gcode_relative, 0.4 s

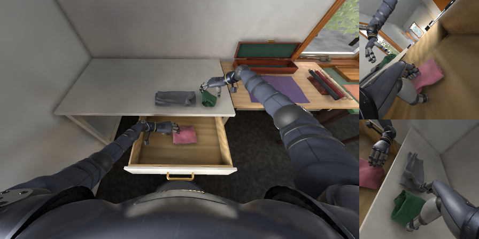R 677 -195 880, 11 4 -99, 30 95 8, 96, tips 15 -12 123, 21 106 124, 4 106 125, -12 107 121, -28 105 102. L 494 41 686, 13 -47 -87, 0 88 -47, 57, tips 15 -11 125, 21 -82 126, 4 -83 125, -13 -83 121, -28 -84 109. Base. Head 0 57. Camera 120 0 1437, 54 0 -84, 0 -100 0

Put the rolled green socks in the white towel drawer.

T1 G91 G1 X-2.9 Y-0.9 Z-6.9 A-1.0 B-1.8 C3.1 S96.0
T2 G91 G1 X1.1 Y23.0 Z39.9 A9.1 B-0.1 C-0.4 S56.7
